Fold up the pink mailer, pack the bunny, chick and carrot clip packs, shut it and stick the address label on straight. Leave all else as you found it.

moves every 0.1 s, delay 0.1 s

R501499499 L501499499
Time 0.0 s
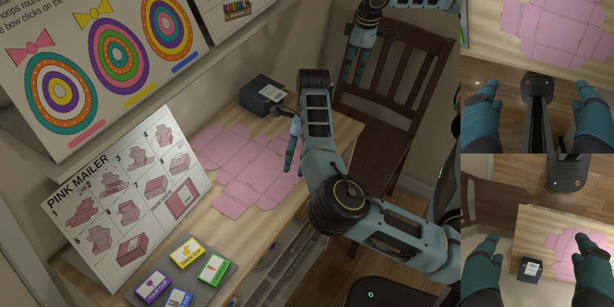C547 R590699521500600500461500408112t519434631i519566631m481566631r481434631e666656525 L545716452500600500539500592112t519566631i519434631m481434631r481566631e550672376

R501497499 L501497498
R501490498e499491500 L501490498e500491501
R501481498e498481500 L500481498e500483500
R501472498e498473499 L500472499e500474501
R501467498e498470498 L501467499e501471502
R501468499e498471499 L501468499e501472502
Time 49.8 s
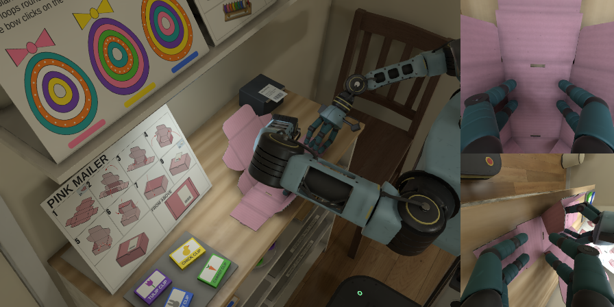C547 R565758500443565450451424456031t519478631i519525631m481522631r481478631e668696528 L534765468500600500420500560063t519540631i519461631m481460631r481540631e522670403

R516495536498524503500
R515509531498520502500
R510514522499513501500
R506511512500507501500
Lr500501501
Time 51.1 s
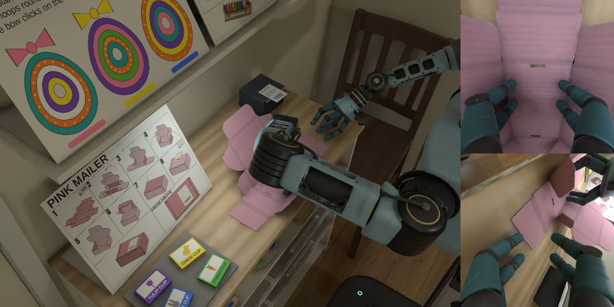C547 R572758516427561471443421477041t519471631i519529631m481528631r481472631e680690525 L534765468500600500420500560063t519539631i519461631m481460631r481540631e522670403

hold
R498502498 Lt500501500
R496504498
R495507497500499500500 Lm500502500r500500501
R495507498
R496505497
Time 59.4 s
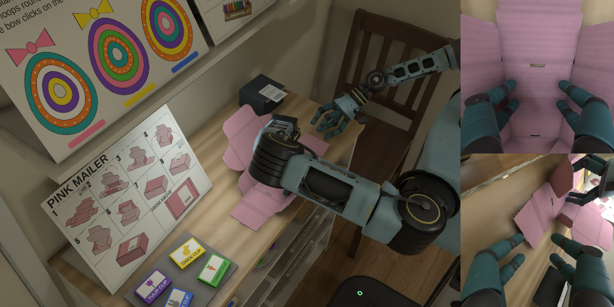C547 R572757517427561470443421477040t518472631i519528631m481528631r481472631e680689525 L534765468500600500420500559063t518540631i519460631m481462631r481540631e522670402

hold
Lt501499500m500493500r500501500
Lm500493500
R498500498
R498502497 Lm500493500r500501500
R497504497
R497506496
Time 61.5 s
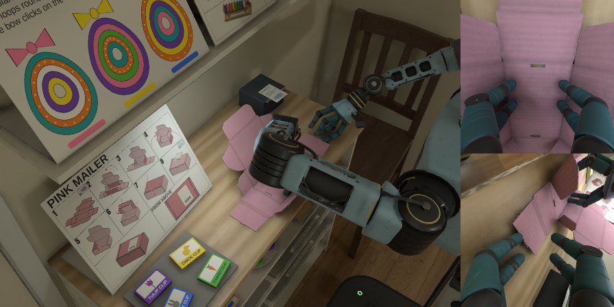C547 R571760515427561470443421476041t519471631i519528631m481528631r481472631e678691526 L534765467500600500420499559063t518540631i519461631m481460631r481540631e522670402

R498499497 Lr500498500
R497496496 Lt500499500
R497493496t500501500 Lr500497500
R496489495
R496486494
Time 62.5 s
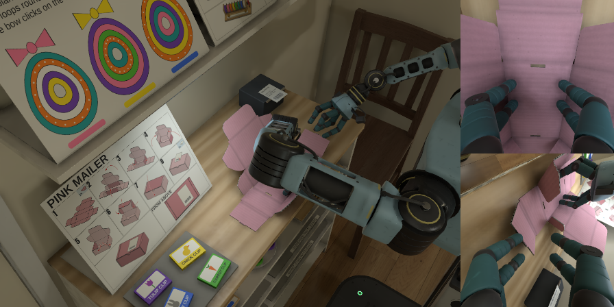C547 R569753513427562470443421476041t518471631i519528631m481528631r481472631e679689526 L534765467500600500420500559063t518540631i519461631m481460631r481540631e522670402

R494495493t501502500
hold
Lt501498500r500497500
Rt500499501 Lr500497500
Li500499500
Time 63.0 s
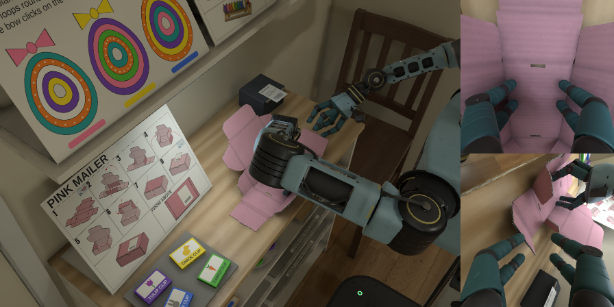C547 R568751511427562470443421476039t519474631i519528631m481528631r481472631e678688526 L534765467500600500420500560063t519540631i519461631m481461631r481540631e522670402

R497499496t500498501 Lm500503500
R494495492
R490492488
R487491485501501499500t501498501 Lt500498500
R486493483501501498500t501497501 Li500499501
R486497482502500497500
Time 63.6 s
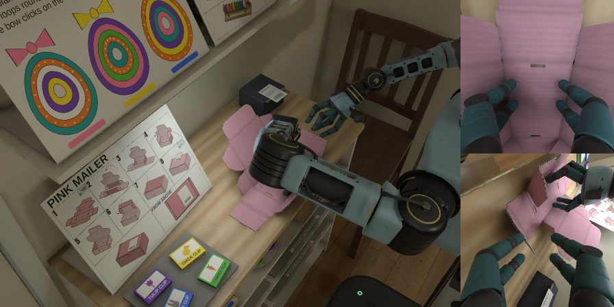C547 R566748509428562470443422476040t519473631i519528631m481528631r481472631e677688527 L534765467500600500420500560063t519540631i519460631m481460631r481539631e522670402

R486501482502500496500t500495500i500502500m500502500r500498500
R485503482502498495500
R485504482502496495500t500495499i500503500m500503500r500497500
R485506483503493495500t500497500
R486508484503492495500t500496500i500503500m500504500r500497500 Lr500498500
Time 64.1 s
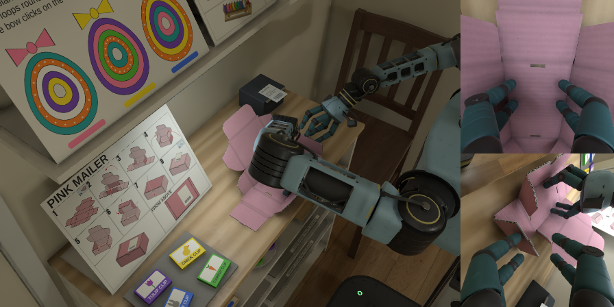C547 R560749502432567470439426473047t519467631i519530631m481530631r481470631e670691528 L534765467500600500420500560063t519539631i519460631m481460631r481539631e522670402

R488508486502492496500r500497500
R490506489502492497500t499497500i500504500m500504500r500496500
R494503492501493498500
R497501496501492499500 Lt500499500
R502500503500489501500
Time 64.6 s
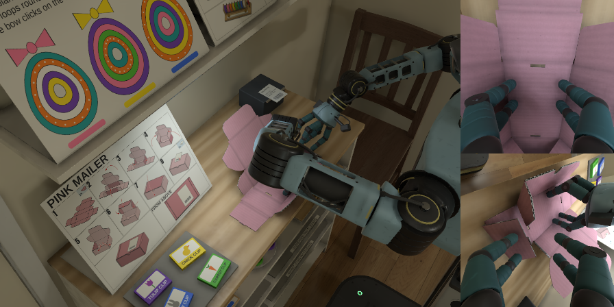C547 R556751496440572465438430463055t518463631i519534631m481534631r481466631e662695529 L534765467500600500420500560063t519539631i519460631m481460631r481539631e522670402

R507502509499485502500t501500500 Lr500499501
R511505515497482504500t500501500
R513509516495481505500t500501500
R511513514494481505500t500501500
R507515510495483505500t500501500
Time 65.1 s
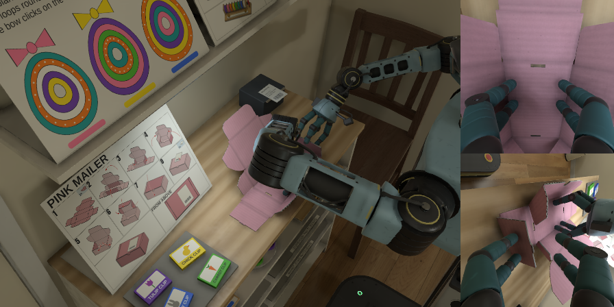C547 R559753500447569451449428453055t518464631i519535631m481535631r481465631e662696529 L534765467500600500420500560063t519539631i519461631m481461631r481539631e522670402

R503514504497488503500
R499512499499493502500t500501500
R496507494
R495503492
R496501493 Lt500500501
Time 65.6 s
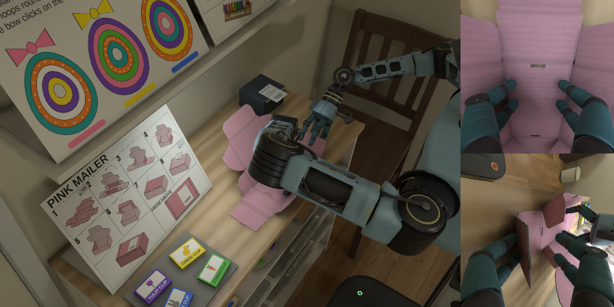C547 R561758502453564439461423449055t518464631i519535631m481535631r481465631e659700528 L534765467500600500420500560062t519539631i519461631m481461631r481539631e522670402

Rt500501500
Rr500501500 Lr500499500
hold
R498500498 Lm500502501
Li500498500
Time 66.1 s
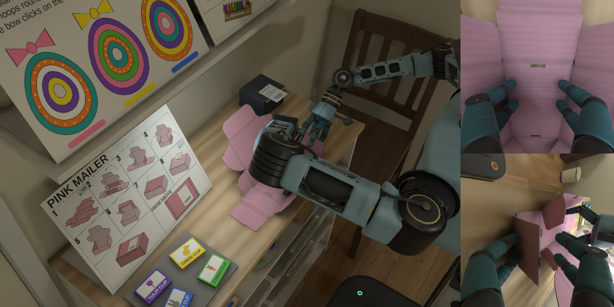C547 R560758501453564440461423449054t518465631i519535631m481535631r481465631e659701528 L534765467500600500420499560062t519539631i519461631m481461631r481539631e522670402

hold
Rt501501500 Lt499501500
Rr500501501
Rt501500500i500501500m500502500r500500501 Lr500501500
R499498497t500499500 Lt500501500
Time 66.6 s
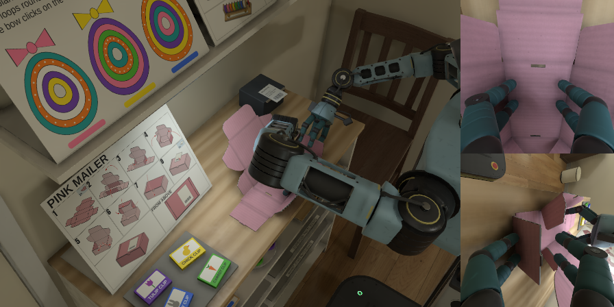C547 R560758501453564440461423449054t519465631i519535631m481535631r481465631e658701528 L534765467500600500420500559063t518539631i519461631m481461631r481539631e522670402

R499494494500501500500t500498500i500503500m500502500r500498500 Lm500501500
R497489492499501501500t500494500i500505500m500505500r500495500
R496483491497501502500t500496500i500503500m500502500r500497500
R494479491495500503500t500492500i500507500m500507500r500492500
R493478490494500504500t499495500i500504500m500504500r500496500
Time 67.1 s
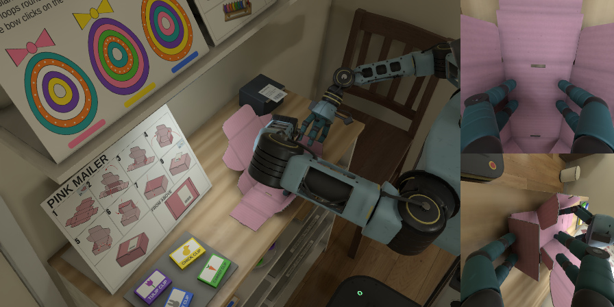C547 R560755499452563440461423450064t519459631i519539631m481539631r481459631e659700528 L534765467500600500420500559063t518539631i519460631m481461631r481539631e522670402

R493479490493500504500t499493500i500506500m500506500r500493499
R493481490494500504500r500496500 Lt500502500
R494486491495500503500r500499500 Lr500502500
Rt500503501i500497501m500498501r500505501 Lm500501501
R497497495t500513501i500485500m500485500r500519501
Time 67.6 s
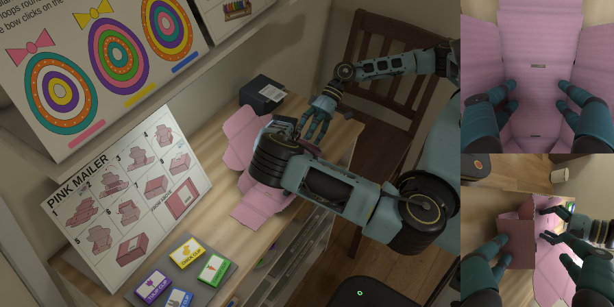C547 R557747497449556435465417455081t518448630i519545631m481545631r481448631e660699528 L534765467500600500420500559063t518539631i519461631m481461631r481539631e522670402

Rt500524500i500470496m500470496r500534498 Li500497501m500500501
Rt501531497i500462490m500462490r500544491
Rt501500500i500508500m500508500r500497499
Rt500483501i500527503m500527503r500476502
Rt500476501r500472503 Lt501502501
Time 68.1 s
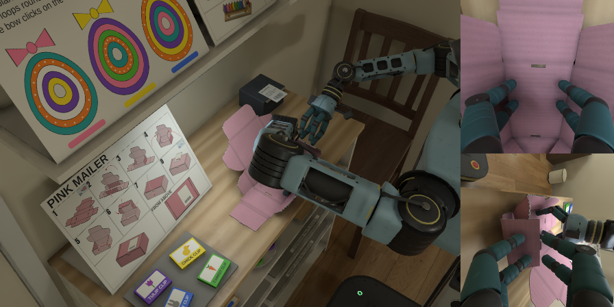C547 R557746496449555434466417456027t519472630i519516627m481516627r481482628e659699528 L534765467500600500420500559063t518539631i519461631m481461631r481539631e522670402

Rt500484499
Rt500491499 Lm500499501r500502501
Rt500500499r500497500 Lr500500501
Rt500506500r500497500 Lr500499500
Lm500499500
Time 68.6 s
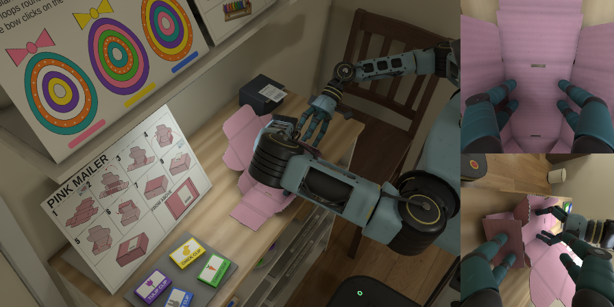C547 R557746496448555434466416457082t519447630i519545631m481545631r481455631e659699528 L534765467500600500420500560063t519539631i519461631m481461631r481541631e522670402

Rt500504501 Lt500502500i500497500
hold
Rt500505500i500496500m500496500r500503500
R501502501505500497500t500513500i500482499m500482499r500519499
R503504504510500493500t500522498i500467495m500467495r500534495 Lm500499500
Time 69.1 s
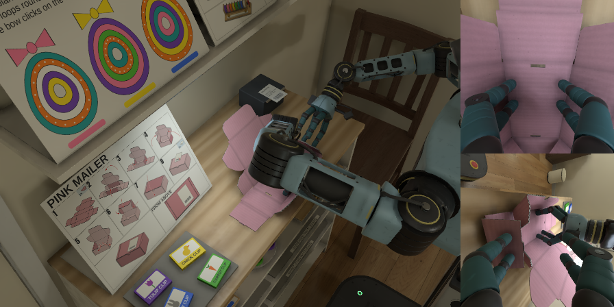C547 R557746496448555434466416457074t519455631i519545631m481545631r481454631e660699528 L534765467500600500420500560063t519539631i519460631m481461631r481540631e522670402

R504505506514500489500t500531493i500456486m500456486r500545486e493486505 Lt500503500
R504505506516500487500t500500501i500504500m500504500r500496500e491483506
R504505505517500487500t500488502r500481504e488485505 Lr500499500
R503505505517500487500t500491503i500517506m500517506r500481506 Lm500498501
R503505505517500487500t500498501i500508502m500507502r500489503
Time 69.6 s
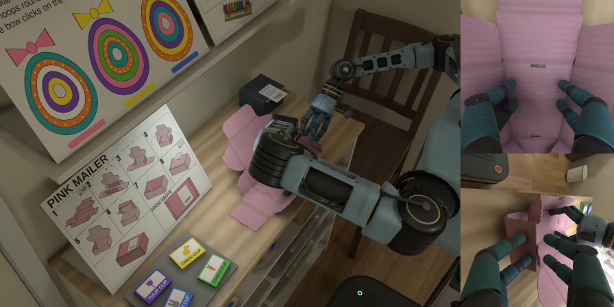C547 R559748498457572446455431443036t519471631i519523629m481523629r481477629e657694530 L534765467500600500420500560063t519539631i519460631m481461631r481540631e522670402

R502505504517500487500t500505500i500498501m500498501r500500501
R502505503517500487500t500505499i500491499m500491499r500509499
R502505502517500487500t500517495i500474492m500474492r500528491
R501504502517500487500t500526490i500462482m500462482r500540482
R501504501517500487500t500502501i500500501m500500501r500502501
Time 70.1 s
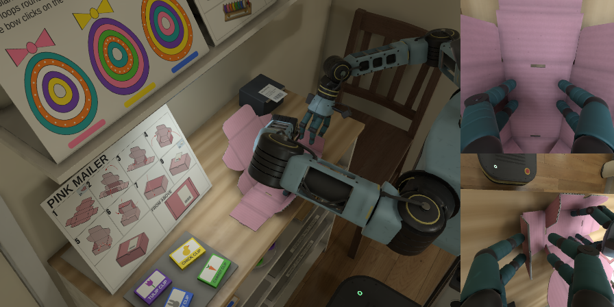C547 R561751501473590465445456429026t519477630i519519630m481519630r481479630e650691531 L534765467500600500420500560063t519539631i519460631m481461631r481540631e522670402

R500504501517500487500i500510505m500510505r500491505
R500505500516500488500t500495503i500504503m500503503r500499502 Lt501504500
R500503500512500491500t500499502i500507503m500507503r500494503
R500502499t500500501r500496502
hold
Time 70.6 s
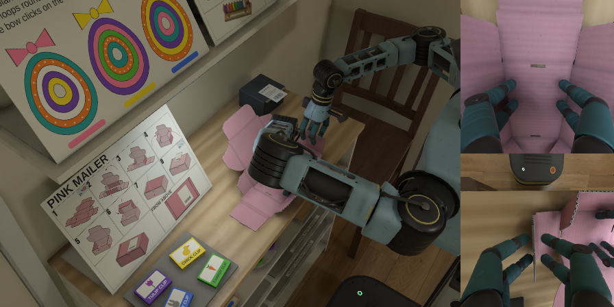C547 R562753502489599487439483422016t519482630i519514629m481513629r481485630e640689530 L534765467500600500420500560064t519540631i519460631m481461631r481540631e522670402

Rt500504500i500497501m500497501r500504500
Rt500505500 Lt500502501
Rt500505500i500495500m500495500r500505500 Lr500499501
Rt500505500i500495500m500494500r500505500 Lt499501501
Rt500505500i500495500m500494500r500505500 Lt499501500
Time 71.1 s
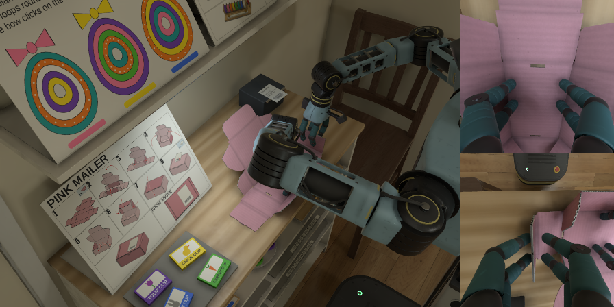C547 R562753502491599489439486422012t519486631i519514631m481514631r481486631e639689530 L534765467500600500420500559064t519541631i519460631m481461631r481540631e522670402

Rt500505500i500495500m500495500r500505500
Ri500495500m500494500r500505500
Rt500499500i500495500m500495500r500505500
Rt500504498i500494497m500493497r500506497
Rt500517491i500477486m500476485r500524486 Lt500499500
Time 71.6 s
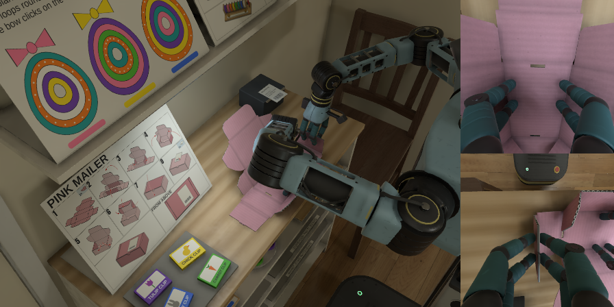C547 R562753502491599489439486422001t519490631i519508631m481507632r481491632e639689530 L534765467500600501420500559065t518541631i519460631m481460631r481539631e522670402

Rt500527483i500465472m500464471r500538471
Rt500530479i500461465m500460463r500542463 Li500498501
Rt500529480i500462466m500460464r500541464
Rt500528481r500540465 Li500499501
Lt500499500
Lm500499500r500501500
Lt500498500
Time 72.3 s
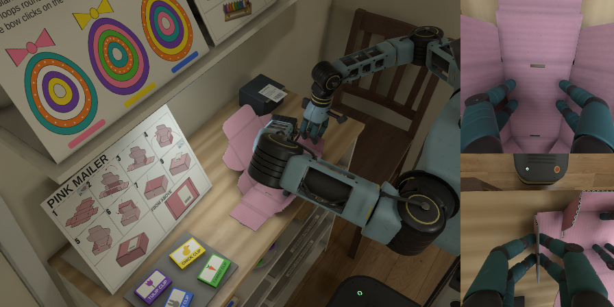C547 R562753502491599489439486422000t519493629i519505630m481505631r481493630e639689530 L534765467500600500420500559065t518541631i519460631m481460631r481539631e522670402

hold
Li500499500
Lr500501500
hold
R500500500
Lt500497500
Li500500501
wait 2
R496496495504500497500
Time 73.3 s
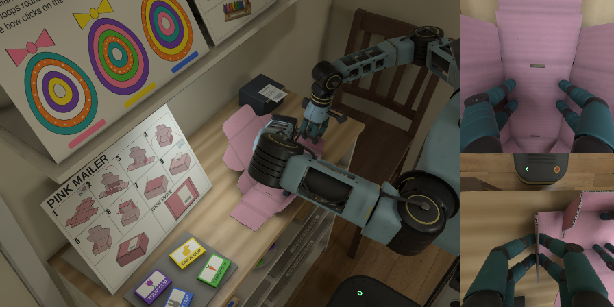C547 R562753502491599489439486422000t519493629i519505630m481505631r481493630e639689530 L534765467500600500420500559064t518540631i519460631m481460631r481539631e522670402

R493491490507500494500 Lt501497500
R489488486510500492500
R488487484510501492500 Lm500500501r500501500
R487488483509500493500 Li500501500
R487488483508500494500
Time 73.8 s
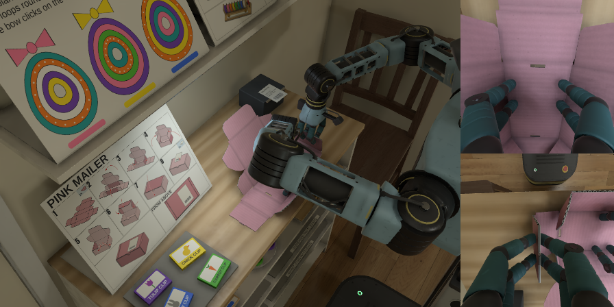C547 R559750499500600500438500421000t519493629i519505630m481505631r481493630e631687528 L534765467500600500420500560063t519539631i519460631m481460631r481539631e522670402

R488488484505500496500
R488487485t500527483m500460463r500540465 Lt500498501r500501501
R488488485
R488489484500500500500 Lt499498501
R487491483501500499500 Lm500499500
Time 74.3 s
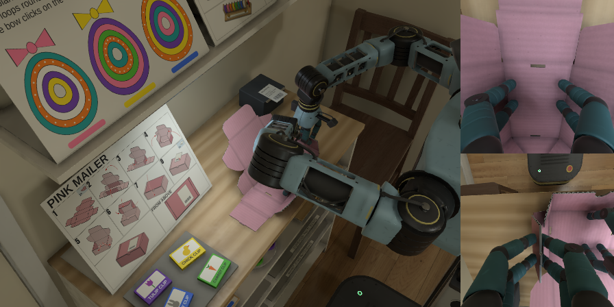C547 R555744493504600506438508422000t519493629i519505630m481505631r481493630e621685524 L534765467500600501420500560063t519539631i519460631m481461631r481540631e522670402

R488493484502500498500
R494497492
R502500503500500500500 Li500501501
R509503512498500502500 Lt500499500
R511505514t500521488i500468477m500466474r500533476
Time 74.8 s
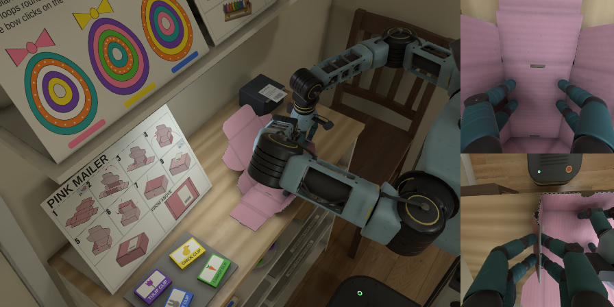C547 R552743490506600508439510422000t519493629i519505630m481505631r481493630e616684521 L534765467499600501419499559063t519539631i519460631m481460631r481539631e522670402

R508505511500500500500t500507497i500488494m500487493r500513494
R504502505503500497500t500499500i500501500m500501500r500499500 Lr500501500
R499492499507500494500t500497500i500503500m500503500r500497500
R497483496510500492500t500500499i500500499m500500499r500500499
R499480499504500497500t500499499i500501499m500501499r500499499 Lm500500501r500501500
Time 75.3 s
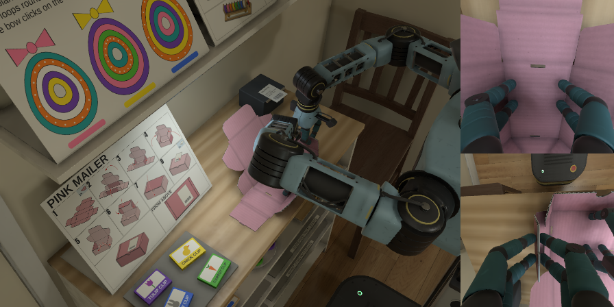C547 R555743493508599511439514422002t519491630i519509631m481509631r481491631e619684523 L534765467500600500419500559063t519539631i519460631m481460631r481540631e522670402

R503483504494500504500t500494500i500506500m500507500r500494500 Lt499500500
R508491509485500512500t500480501i500519500m500520499r500482500
R510499513481500515500t500491502i500509501m500509500r500492501
R511504514479500516500t500486501i500515500m500515500r500485500e555509521 Li500501500
R510506514478500516500t500495500i500508500m500507500r500492500
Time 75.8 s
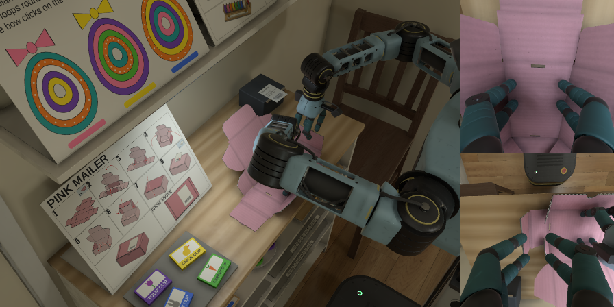C547 R557738496498600498439498421027t519477631i519521631m481521631r481479631e625683526 L534765467500600500419500559063t518540631i519461631m481461631r481540631e522670402

R510507513478500517500t500489500i500513500m500512500r500487500 Lt500499500
R510509512478500517500t500496500i500506500m500506500r500494500
R509512511478500517500t500491500i500510500m500510500r500490500
R507514509478500516500t500495500i500506500m500506500r500494500 Lm500499500
R506517508478500516500t500490500i500510500m500510500r500490500
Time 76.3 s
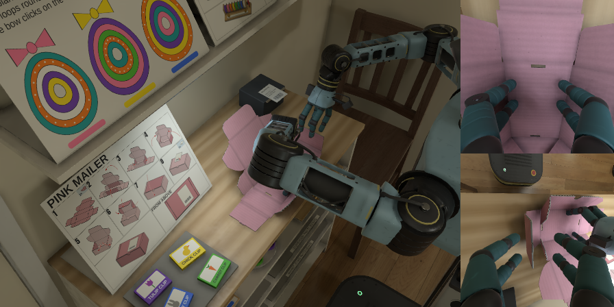C547 R561742500474591467444458428054t519465631i519535631m481535631r481465631e648688531 L534765467500600500419500559063t518539631i519460631m481461631r481540631e522670402

R505519506478500516500t500495500i500505500m500505500r500495500
R503521504479500517500t500491500i500509500m500509500r500491500
R499523500479501517500t500495500i500506500m500506500r500494500 Lr500499500
R493524492482501515500t500491500i500510500m500510500r500490500 Lt501500500r500499500
R488522485486501512500r500493500
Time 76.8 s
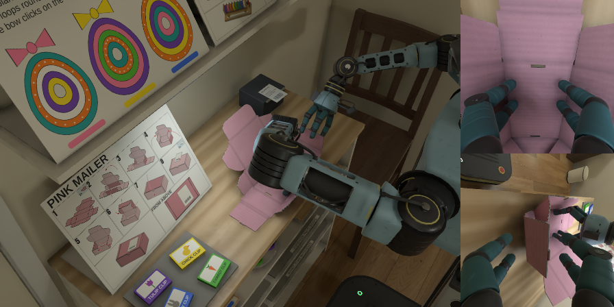C547 R562748502457571444457429444074t519455631i519544631m481544631r481455631e660695529 L534765467500600500419500559063t518539631i519460631m481460631r481540631e522670402

R489515485491501507500
hold
hold
hold
hold
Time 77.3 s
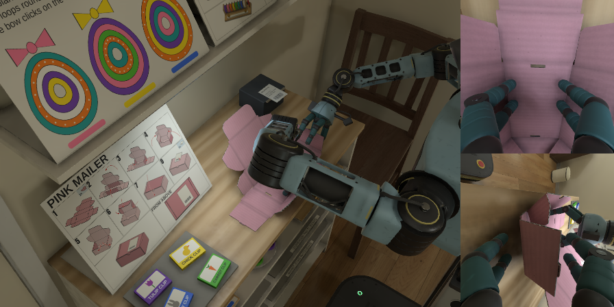C547 R558754498449557436464418455087t519448631i519551631m481551631r481449631e659701528 L534765467500600500420500559063t519539631i519460631m481460631r481540631e522670402

R496493494498499502500t500498500i500502500m500502500r500498500
R492487490496499503500t500497500i500503500m500503500r500496500 Lt500500501
R490482487495500504500i500503500 Li500501501
R490482488495500504500t500497500i500504500m500504500r500496500
R491483488495500504500m500503500
R491485488495500504500t500497500i500503500m500504500r500497500
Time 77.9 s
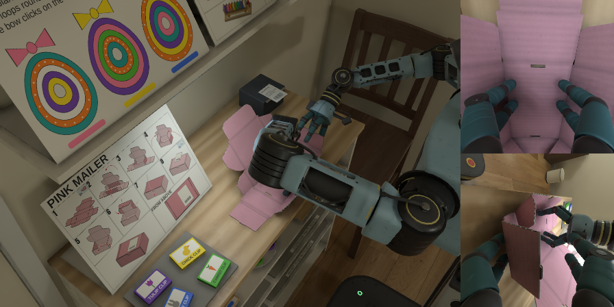C547 R556749494447552433468415459093t519445631i519555631m481554631r481445631e658701527 L534765467500600500420500559063t519539631i519460631m481461631r481540631e522670402

R491487488494500505500i500502500m500502500
R491489488494500505500t500496500i500503500m500503500r500497500
R492491489493500505500 Lm500499501
R492493490493500505500t500496500i500503500m500503500r500497500
R492495490495500504500r500498500
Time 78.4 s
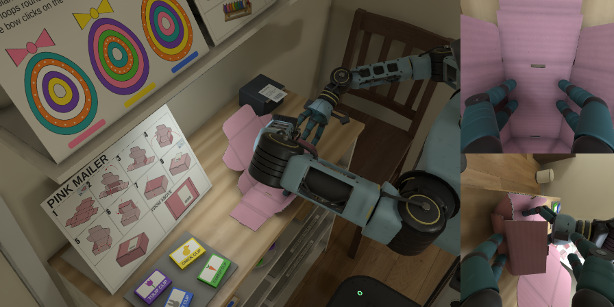C547 R552743490444543429474410466103t519439631i519559631m481559631r481440631e657703527 L534765467500600500420500559063t519539631i519460631m481461631r481539631e522670402

R492496490r500498500
R494498492 Lt500501500
Rt500501501r500500501
Rt500502501r500501501
R499500498r500502501
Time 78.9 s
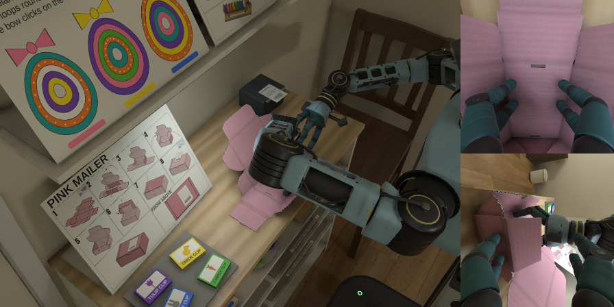C547 R550742487443538427477407470109t519436631i519561631m481561631r481437631e656705526 L534765467500600500420500559063t519540631i519461631m481461631r481539631e522670402

Rt500505502i500493502m500493502r500507502
Rt500511502i500484503m500484503r500517503
Rt500517503i500475503m500475503r500526504 Lt499500500i500501500r500501500
Rt500515502m500479502r500524503
Rt500506501i500493501m500493501r500511501
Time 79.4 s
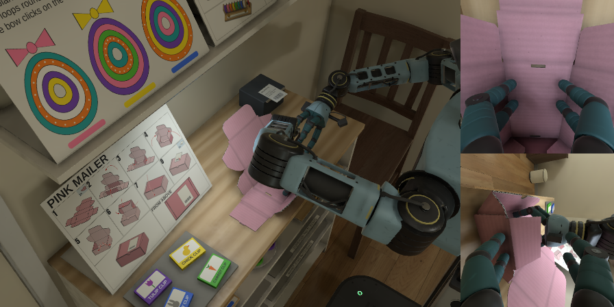C547 R550742487443538427477407470085t519446633i519547634m481547634r481448633e656705526 L534765467500600500420500559063t519540631i519461631m481461631r481539631e522670402

Rt500499500i500504500m500504500r500502500
R500500500501500499500t500493499i500512499m500512499r500494499 Lm500498500
R504502504504500497500t500492498i500513498m500513498r500491498
R507504509506500495500r500492499
R509507512508500494500t500495499i500509499m500509499r500491499 Lt500500501r500501501
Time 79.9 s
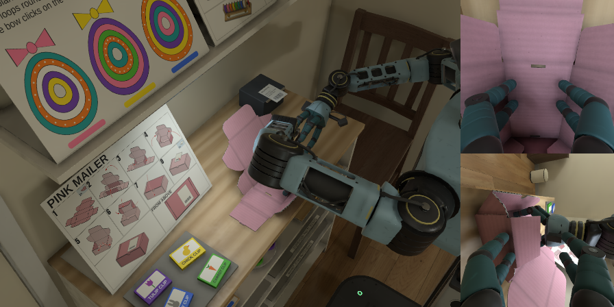C547 R550742487443540428476408469085t519447633i519548634m481547634r481453634e656704527 L534765467500600500419500559063t518540631i519461631m481461631r481539631e522670402

R510510513509500493500t500493499i500511498m500512498r500488498
R510513514511500492500t500492499i500512498m500512498r500488498
R512513516512500490500t500498499i500504498m500504498r500495498 L499503497
R517508522514500489500r500500499 L499490497500502499500
R519498524516500487500t500504500i500496500m500496500r500504500 L498475496501502499500
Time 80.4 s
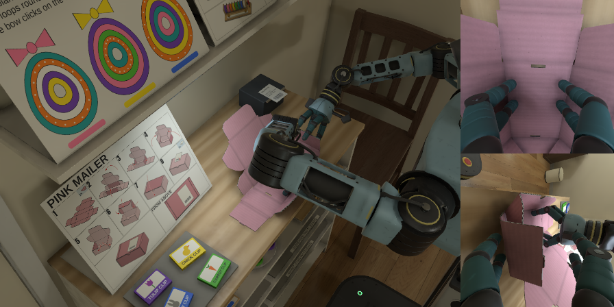C547 R555746493448555434467416457108t519438631i519561632m481562632r481438632e658700528 L534765467500600500420499559063t518540631i519461631m481461631r481539631e522670402

R515483518520499484500t500505500i500496500m500496500r500505500 L498462495503502497500i500499500m500499500
R508472507523499482500t500505500i500495500m500495500r500505500 L497457491506500495500t500500499i500499500m500501500r500499499
R500466497525500480500t500504500i500496500m500496500r500504500 L494460486509497491500
R491466488526500480500t500504500i500496500m500496500r500504500 L491466482510491487500
R484468480526498481500t500504500i500496500m500496500r500504500 L490476479510485484500
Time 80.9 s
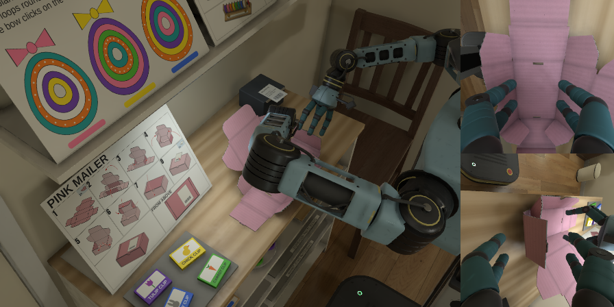C547 R561741500464581453450441436094t519445631i519555631m481555631r481444631e656690531 L533751465505600506420500560063t518540631i519461631m481460631r481540631e519664393

R481473475525493484500t500510500i500489500m500489500r500511500e435478495 L491485476509480483500
R481480474522485489500t500507501i500489501m500489501r500511501e439479491 L492492475508477483500
R484488476518477493500t500501500i500499500m500499500r500501500e447483488 L493496474507476483500t500498500i500503500m500503500r500497500
R487495479513472497500t500504499i500496499m500497499r500503499e460492488 L493497475506476482500t500487499i500519498m500519498r500481498
R489499482510470499500t500503499i500497499m500497499r500503499 L493498475506476482500t500495500i500505500m500505500r500495500
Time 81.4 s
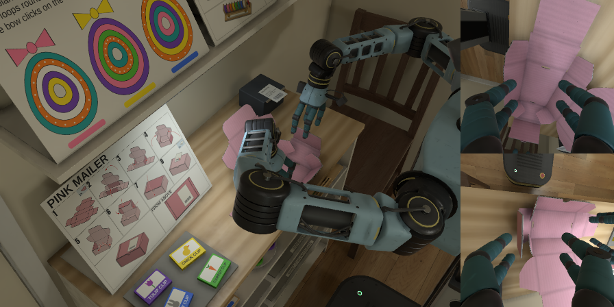C547 R554731492487597481452477415076t519453632i519545632m481545632r481455632e633682529 L529744456523594524408513537062t518539631i519461631m481460631r481539631e514665371

R490501484507469501500t500504500 L494498476506476482500i500501500m500501500
R491502486506469501500t500504500i500496500m500495500r500505500 L495500475506477483500t500491499i500512498m500512498r500488498
R492502486506468501500t500512499i500482499m500483499r500517499 L496502475506477483500t500498500i500502500m500502500r500498500
R492503487506468501500t500502500i500497500m500497500r500503500 L498506474507477483500t500496500i500505500m500505500r500496500
R492504486506468501500t500499500 L500509474508477482500t500499500i500503500m500503500r500498500
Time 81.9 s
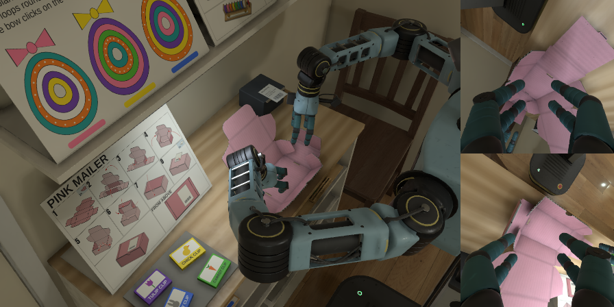C547 R549732486494599488495488401061t519461631i519538631m481538631r481462631e622681525 L526744446535584542407535506037t518528630i519475630m481474630r481525630e516671351

R492505487505469501500 L503513474509478482500t500489498i500516496m500516496r500485497
R492506486505469501500 L504516474510479482500t500496501i500504501m500504501r500497501
R491510486505469501500 L506519474511479482500t500492501i500502501m500502501r500498501
R490516485505469501500i500501500 L508521475511479482500t500498501i500500502m500501502r500499502
R489524485505470501500 L509524478510480484500t500495500i500504501m500504501r500497501
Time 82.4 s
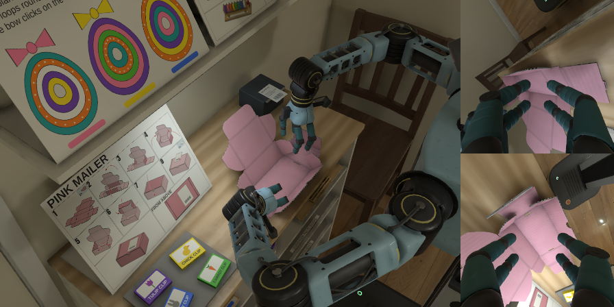C547 R545734480497600494540496409062t519461631i519539631m481539631r481461631e614681520 L527749436538567564421560484024t518521631i519481630m481481630r481520630e523679333

R488533485504472500500 L510529486508483487500t500495500m500505500r500496500
R488540486503475499500 L510530494505488491500i500504500m500504500r500495500
R489545488503479499500 L507522499503493495500t500497499i500507498m500506498r500494498
R492547491502484500500 Lt500489495i500519491m500519492r500481492
R496548494501490501500 Lt500497499i500505498m500505498r500496498
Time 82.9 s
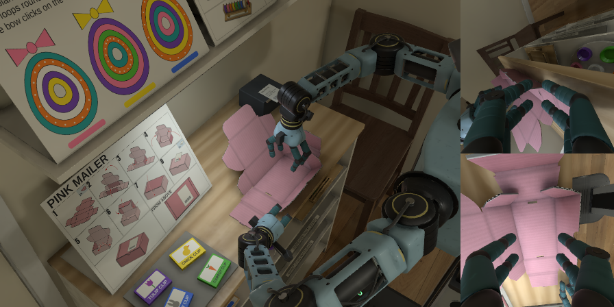C547 R540748474500600499573499431063t519461631i519539631m481539631r481461631e606686513 L530760430533553579438575476012t518514631i519487631m481487631r481514631e528685328

R499543497501495501500 L502499500t500492497i500511495m500511495r500489495
R501531499 Lt500504503i500491504m500493503r500506503
R501519500
R501512500 Li500492503
R502508500
